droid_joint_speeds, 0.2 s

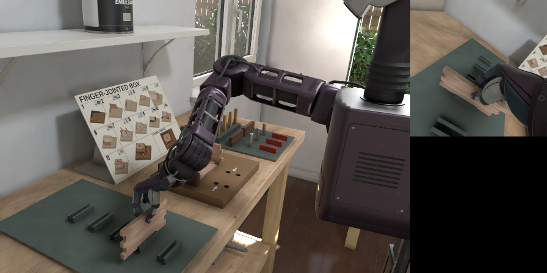R joints 100 13 -119 111 48 -69 125, 483 52 85, 3 18 -98, 99 -14 0, 4, tips 13 30 104, 20 47 105, 6 47 106, -8 34 52, -17 33 48. Torso joints 710. Base. Camera 149 628 549, 30 -88 -37, -94 -34 5

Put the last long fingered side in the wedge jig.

[0.34, 0.32, 0.18, 0.34, 0.31, -0.08, -0.21, 1.00, 0.000, 0.000, 0.000, 0.000, 0.000, 0.000, 0.000, 0.000, 0.000, 0.000, 0.000, -0.007, -0.001, 0.000, -0.007, -0.002, 0.000, 0.000, 0.00]
